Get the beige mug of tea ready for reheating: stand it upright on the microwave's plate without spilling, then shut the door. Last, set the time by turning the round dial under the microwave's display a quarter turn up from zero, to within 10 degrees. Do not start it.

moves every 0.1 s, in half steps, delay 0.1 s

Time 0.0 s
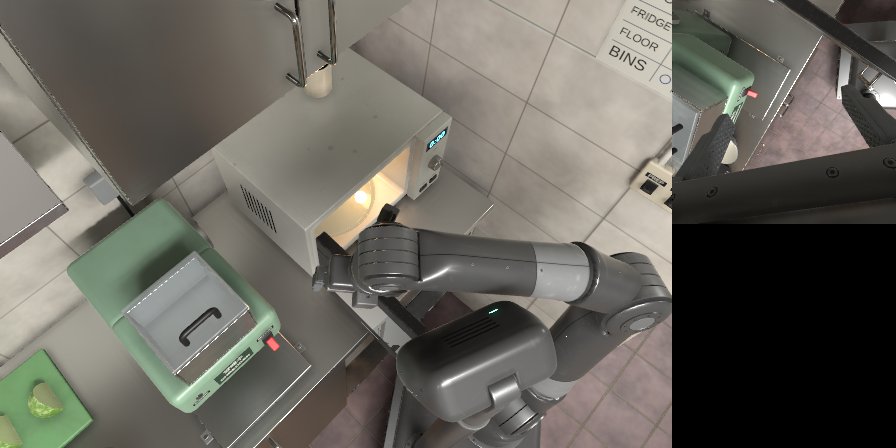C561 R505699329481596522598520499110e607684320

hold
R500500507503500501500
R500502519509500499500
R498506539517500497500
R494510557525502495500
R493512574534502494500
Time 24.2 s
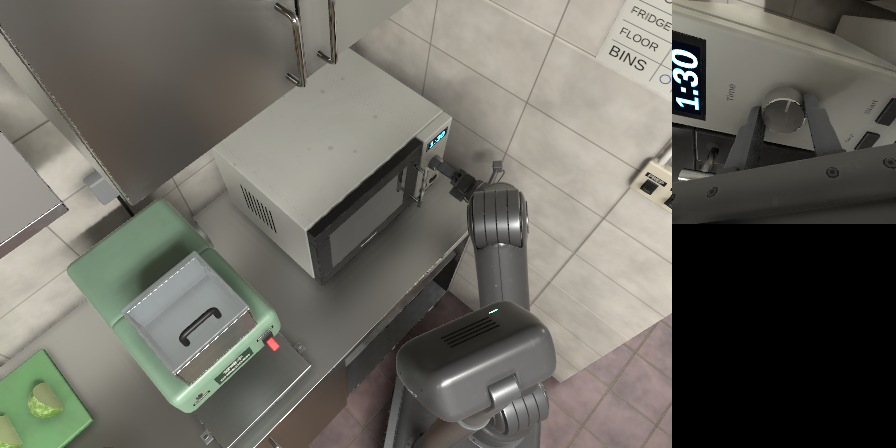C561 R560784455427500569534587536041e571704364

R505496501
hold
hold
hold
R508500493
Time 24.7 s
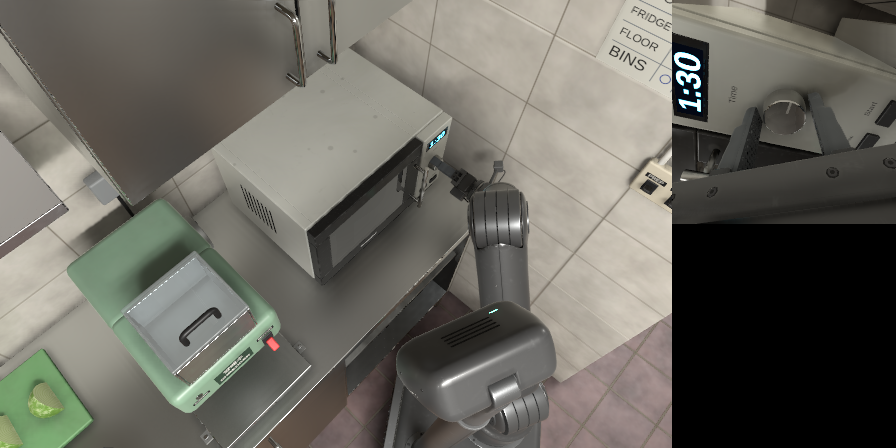C561 R561784455428500569535587536054e571704364

R518500483
R533500469
R544500460e513494495
R551500453
R547500453
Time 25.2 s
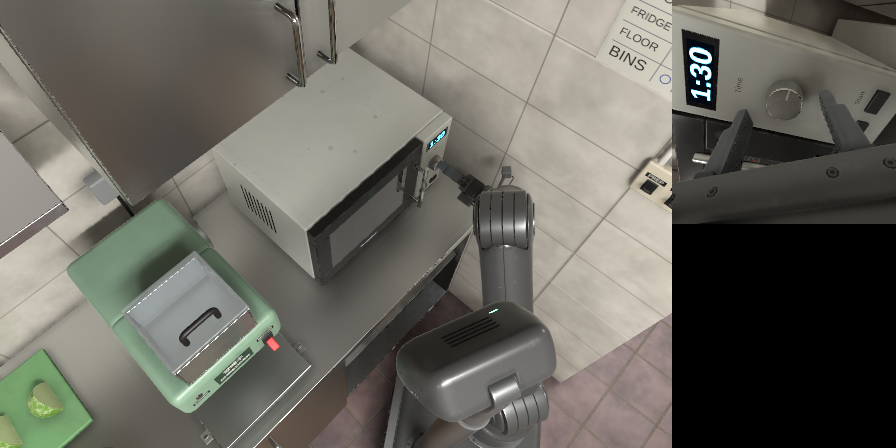C561 R565784451429500570535587536070e574702363

R538500463
R525500476
R513500487
hold
hold
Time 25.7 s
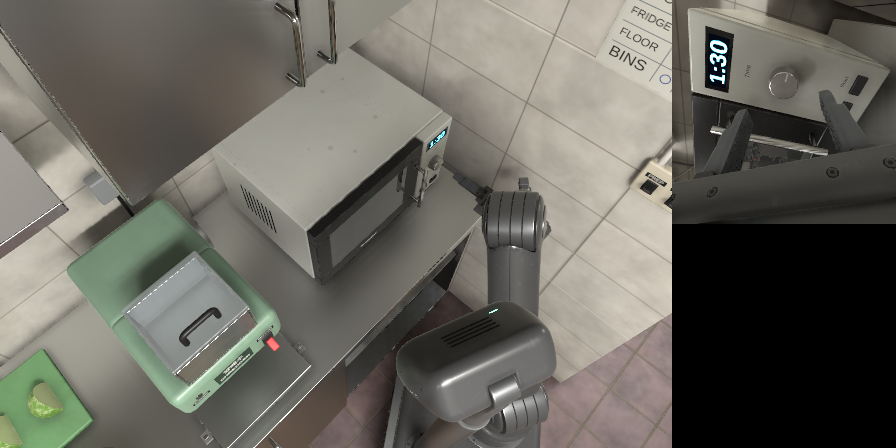C561 R575784442429500570535587536070e577701362

hold
hold
hold
hold
hold
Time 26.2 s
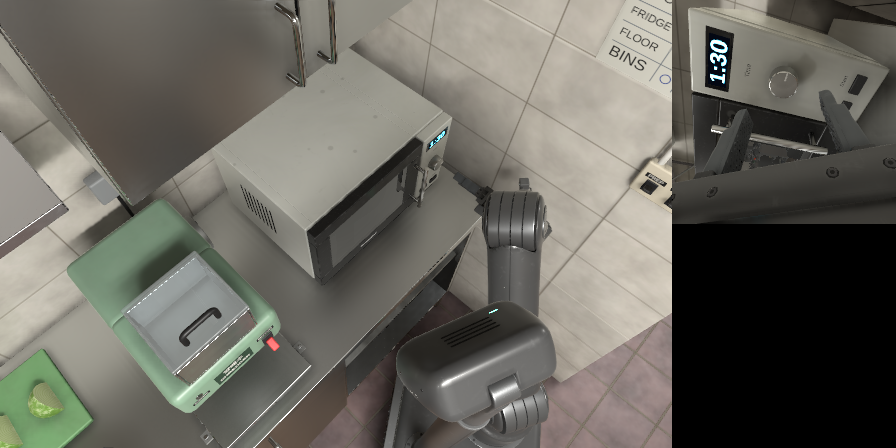C561 R575784442428500570535587536070e578701362

hold
hold
hold
hold
hold
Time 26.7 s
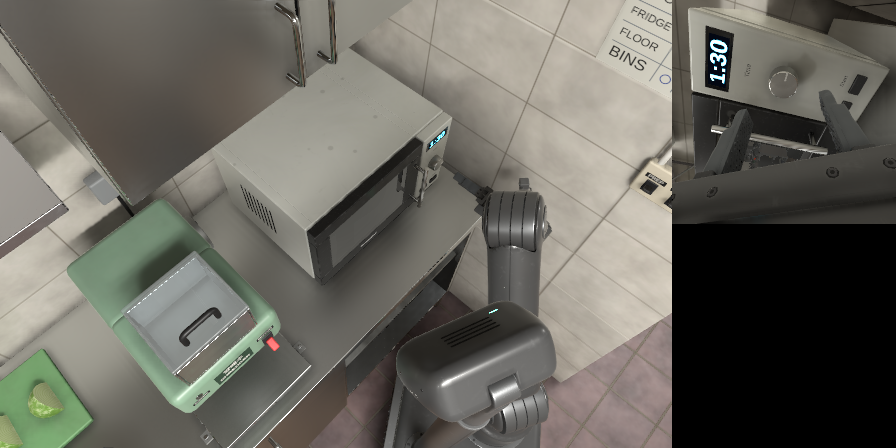C561 R575784442428500570535587536070e578701362

hold
hold
hold
hold
hold
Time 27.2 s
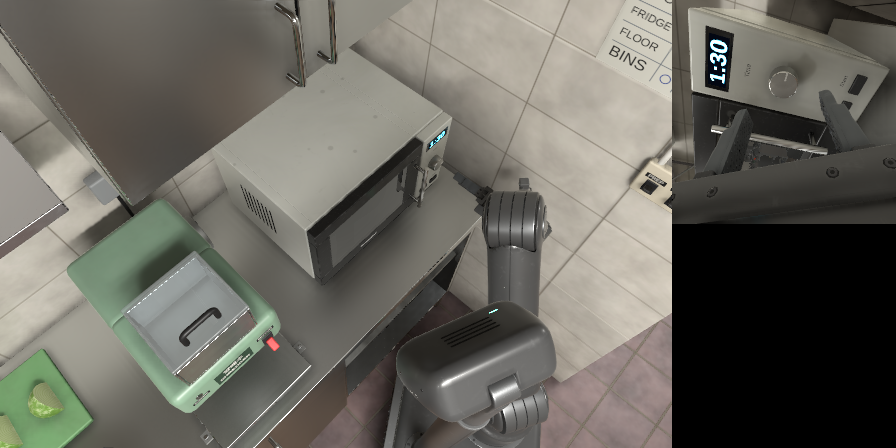C561 R575784442428500570535587536070e578701362

done
